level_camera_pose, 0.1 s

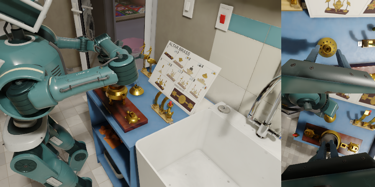R -120 558 950, 18 93 34, 89 0 -46, 13. L -11 701 1091, 31 95 10, 30 0 -95, 55. Base. Camera 786, 1 59 81, 100 -2 0
R470640487518593534589500454013 L497675523531595510530500405055 B500500500

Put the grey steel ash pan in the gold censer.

R470640487518592534589500454000 L497676523
